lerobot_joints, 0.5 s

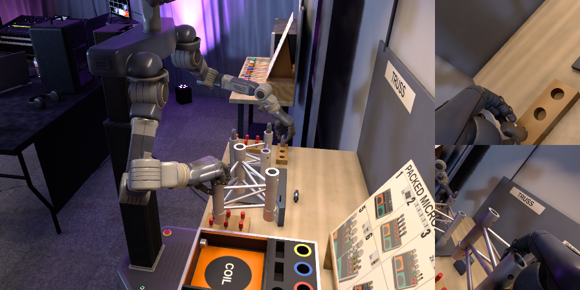R joints 89 39 -25 92 98 -113 -58, 339 -419 295, 35 36 -86, 61 61 51, 30, tips 16 21 124, 23 68 125, 7 65 125, -10 43 56, -22 42 51. L joints 78 53 -97 91 51 -48 4, 504 304 69, 0 0 -100, -97 25 0, 19, tips 15 -29 124, 24 -62 126, 6 -63 125, -10 -40 66, -21 -39 60. Torso joints 608. Base. Camera 500 -1184 861, -18 85 -49, 98 20 -2
{"right_j1.pos": 89.1, "right_j2.pos": 38.7, "right_j3.pos": -25.3, "right_j4.pos": 92.3, "right_j5.pos": 97.6, "right_j6.pos": -112.6, "right_j7.pos": -57.9, "right_grip.pos": 31, "right_thumb_x.pos": 15.7, "right_thumb_y.pos": 21.4, "right_thumb_z.pos": 124.1, "right_index_x.pos": 23.4, "right_index_y.pos": 67.8, "right_index_z.pos": 125.2, "right_middle_x.pos": 6.9, "right_middle_y.pos": 65.1, "right_middle_z.pos": 124.8, "right_ring_x.pos": -9.9, "right_ring_y.pos": 43.4, "right_ring_z.pos": 55.7, "right_little_x.pos": -22.0, "right_little_y.pos": 42.1, "right_little_z.pos": 50.5, "left_j1.pos": 77.6, "left_j2.pos": 53.5, "left_j3.pos": -97.0, "left_j4.pos": 90.8, "left_j5.pos": 50.6, "left_j6.pos": -47.7, "left_j7.pos": 4.1, "left_grip.pos": 20, "left_thumb_x.pos": 15.4, "left_thumb_y.pos": -28.8, "left_thumb_z.pos": 124.4, "left_index_x.pos": 24.0, "left_index_y.pos": -62.4, "left_index_z.pos": 125.6, "left_middle_x.pos": 6.2, "left_middle_y.pos": -63.3, "left_middle_z.pos": 125.3, "left_ring_x.pos": -9.7, "left_ring_y.pos": -40.1, "left_ring_z.pos": 65.9, "left_little_x.pos": -21.4, "left_little_y.pos": -39.0, "left_little_z.pos": 59.6, "t1.pos": 607.7, "forward.pos": 0.0, "left.pos": 0.0, "turn_left.pos": 0.0}

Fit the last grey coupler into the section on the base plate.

{"right_j1.pos": 89.2, "right_j2.pos": 38.5, "right_j3.pos": -25.0, "right_j4.pos": 92.1, "right_j5.pos": 98.3, "right_j6.pos": -112.5, "right_j7.pos": -57.9, "right_grip.pos": 16, "right_thumb_x.pos": 18.4, "right_thumb_y.pos": 52.6, "right_thumb_z.pos": 113.9, "right_index_x.pos": 22.2, "right_index_y.pos": 56.8, "right_index_z.pos": 122.9, "right_middle_x.pos": 6.2, "right_middle_y.pos": 52.8, "right_middle_z.pos": 118.8, "right_ring_x.pos": -10.0, "right_ring_y.pos": 43.7, "right_ring_z.pos": 55.5, "right_little_x.pos": -21.6, "right_little_y.pos": 42.1, "right_little_z.pos": 50.5, "left_j1.pos": 77.6, "left_j2.pos": 53.5, "left_j3.pos": -97.0, "left_j4.pos": 90.9, "left_j5.pos": 50.6, "left_j6.pos": -47.7, "left_j7.pos": 4.1, "left_grip.pos": 0, "left_thumb_x.pos": 16.2, "left_thumb_y.pos": -42.9, "left_thumb_z.pos": 120.9, "left_index_x.pos": 22.4, "left_index_y.pos": -53.6, "left_index_z.pos": 124.1, "left_middle_x.pos": 6.2, "left_middle_y.pos": -56.2, "left_middle_z.pos": 123.9, "left_ring_x.pos": -9.7, "left_ring_y.pos": -40.1, "left_ring_z.pos": 62.9, "left_little_x.pos": -21.4, "left_little_y.pos": -39.0, "left_little_z.pos": 56.6, "t1.pos": 607.9, "forward.pos": 0.0, "left.pos": 0.0, "turn_left.pos": 0.0}
